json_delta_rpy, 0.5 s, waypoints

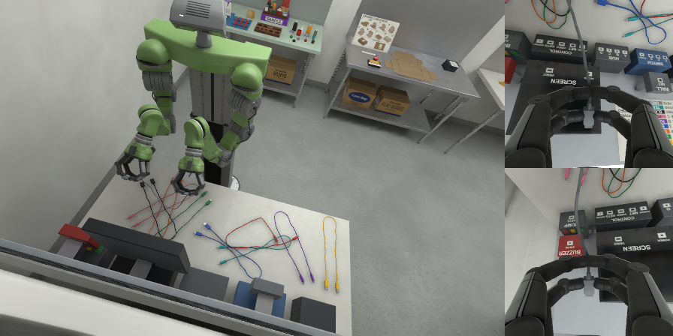R 519 -127 324, 76 -10 -65, 13 99 0, 0, tips 18 -6 129, 18 4 129, -18 13 130, -18 -14 130. L 517 101 324, 76 10 -65, -14 99 0, 0, tips 20 8 131, 18 -4 130, -18 -13 130, -18 14 130. Base. Camera 894 332 1124, -59 -2 -81, -23 96 14

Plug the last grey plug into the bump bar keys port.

{"right": {"position": {"x": -0.1, "y": -0.2, "z": 0.0}, "thumb": {"thumb_x": 0.0, "thumb_y": 20.0, "thumb_z": -18.1}, "index": {"index_x": 0.0, "index_y": -31.2, "index_z": -30.3}, "middle": {"middle_x": 0.0, "middle_y": -33.1, "middle_z": -28.1}, "ring": {"ring_x": 0.0, "ring_y": 33.9, "ring_z": -29.1}}, "left": {"position": {"x": -0.1, "y": 0.0, "z": -0.3}, "rotation": {"roll": 0.4, "pitch": 0.1, "yaw": 0.3}, "thumb": {"thumb_x": -1.3, "thumb_y": -22.1, "thumb_z": -20.0}, "index": {"index_x": 0.0, "index_y": 31.1, "index_z": -30.2}, "middle": {"middle_x": 0.0, "middle_y": 32.2, "middle_z": -28.5}, "ring": {"ring_x": 0.0, "ring_y": -32.9, "ring_z": -27.8}}, "base": {"forward": 0.0, "left": -21.1, "turn_left": 0.0}}
